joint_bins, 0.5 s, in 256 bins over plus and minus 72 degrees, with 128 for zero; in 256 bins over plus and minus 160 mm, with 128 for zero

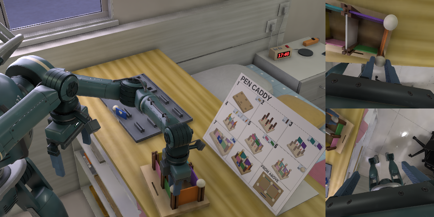R joints 125 21 -89 100 -55 97 -98, 352 -27 332, 0 0 -100, 0 -100 0, 110. L joints 79 26 -73 72 79 -99 86, 559 149 111, -2 -2 -100, 67 -74 0, 27. Torso joints 409. Base. Camera 799 -563 980, -29 74 -60, 93 37 1

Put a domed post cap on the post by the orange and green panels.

128 128 128 128 128 128 128 255 127 128 128 128 127 129 128 0 128 128 128 128
